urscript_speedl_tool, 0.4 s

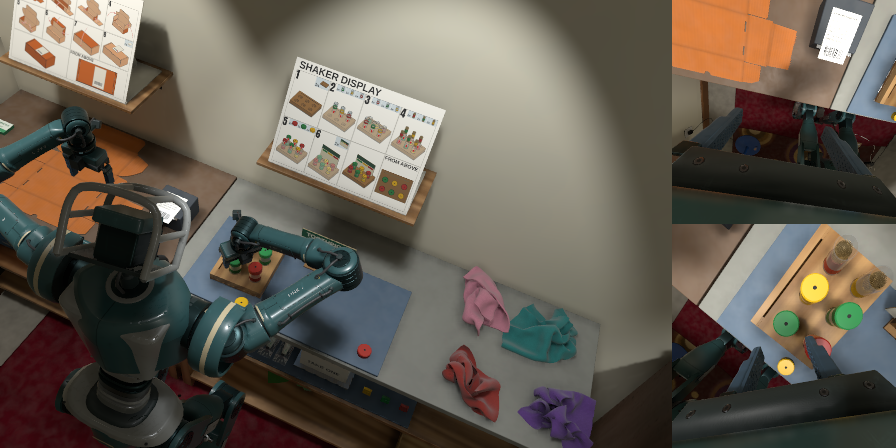R -115 1423 1012, -13 96 23, 87 0 50, 58. L -527 1264 1138, 0 100 0, 92 0 -39, 110. Base. Camera 1566, 9 77 63, 99 -12 0

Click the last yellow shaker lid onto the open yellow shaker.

speedl(in_tool([-0.157, -0.031, 0.058, -0.11, 0.00, 0.38]), a=5) # right
rq_move(120) # right
speedl(in_tool([0.000, 0.000, 0.000, 0.00, 0.00, 0.00]), a=5) # left
rq_move(0) # left
set_base([0.000, 0.000, 0.000])
